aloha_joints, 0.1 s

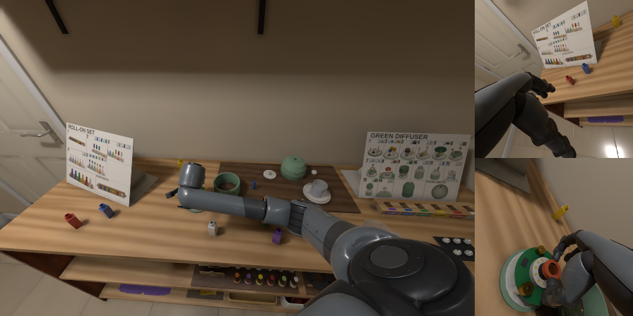R joints 39 28 -50 97 11 -85 55, 618 -82 67, 0 -17 -98, 100 -1 1, 16, tips 18 23 108, 26 67 109, 6 45 63, -14 43 56. L joints -6 57 37 135 67 -99 20, 427 428 291, -1 1 -100, -100 0 1, 96, tips 17 13 122, 29 -106 123, 6 -107 125, -18 -107 121. Torso joints 704. Base. Head -25 38. Camera 128 -36 611, 71 -34 -62, -43 -90 0
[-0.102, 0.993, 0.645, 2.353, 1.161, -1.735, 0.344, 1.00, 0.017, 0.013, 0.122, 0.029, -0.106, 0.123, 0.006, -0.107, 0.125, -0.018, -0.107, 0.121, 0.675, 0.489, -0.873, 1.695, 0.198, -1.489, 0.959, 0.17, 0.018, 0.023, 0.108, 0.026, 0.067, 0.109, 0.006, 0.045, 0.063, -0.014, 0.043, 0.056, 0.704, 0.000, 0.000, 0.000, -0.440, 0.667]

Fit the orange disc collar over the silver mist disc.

[-0.102, 0.993, 0.645, 2.353, 1.161, -1.734, 0.343, 1.00, 0.017, 0.013, 0.122, 0.029, -0.106, 0.123, 0.006, -0.107, 0.125, -0.018, -0.107, 0.121, 0.627, 0.503, -0.820, 1.725, 0.230, -1.425, 0.975, 0.01, 0.019, 0.028, 0.106, 0.025, 0.060, 0.106, 0.006, 0.045, 0.063, -0.013, 0.043, 0.056, 0.704, 0.000, 0.000, 0.000, -0.438, 0.667]
